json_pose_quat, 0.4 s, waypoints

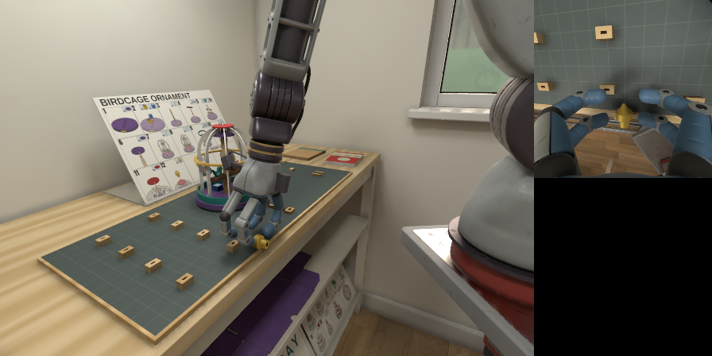R 653 -167 827, 21 7 -98, -56 -81 -18, 40, tips 19 -28 130, 18 28 130, -18 28 130, -18 -28 131. Base. Camera 641 311 1105, -4 -94 -33, -100 5 -2
{"arm": {"position": [0.653, -0.167, 0.827], "rotation": [0.066, -0.946, 0.304, -0.090], "gripper": 0.040, "thumb": [0.019, -0.028, 0.130], "index": [0.018, 0.028, 0.130], "middle": [-0.018, 0.028, 0.130], "ring": [-0.018, -0.028, 0.131]}, "base": [0.000, 0.000, 0.000]}

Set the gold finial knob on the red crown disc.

{"arm": {"position": [0.654, -0.167, 0.818], "rotation": [0.066, -0.946, 0.304, -0.091], "thumb": [0.019, -0.027, 0.130]}}
